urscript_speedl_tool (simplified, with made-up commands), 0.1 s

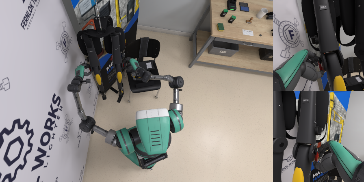R -15 1113 625, -68 70 22, -10 -39 92, 24, tips 15 28 124, 21 67 125, 4 66 125, -13 65 122, -28 67 109. L -266 1110 576, 39 77 50, 30 41 -86, 25, tips 15 -27 125, 21 -68 126, 4 -66 126, -12 -65 122, -28 -70 110. Base. Camera 2409, 7 93 35, 100 -7 0

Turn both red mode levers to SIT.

right: speedl(in_tool([0.000, 0.000, 0.000, 0.00, 0.00, 0.00]), a=5)
right: rq_move(207)
right: set_thumb([0.000, -0.050, -0.009])
right: set_index([0.000, 0.071, -0.009])
right: set_middle([0.000, 0.077, -0.009])
right: set_ring([0.000, 0.032, 0.001])
right: set_little([0.009, 0.034, 0.000])
left: speedl(in_tool([0.000, 0.000, 0.000, 0.00, 0.00, 0.00]), a=5)
left: rq_move(214)
left: set_thumb([0.000, 0.041, -0.009])
left: set_index([-0.002, -0.059, -0.007])
left: set_middle([0.000, -0.067, -0.009])
left: set_ring([0.000, -0.025, 0.001])
left: set_little([0.000, 0.000, 0.000])
set_base([0.000, 0.000, 0.00])
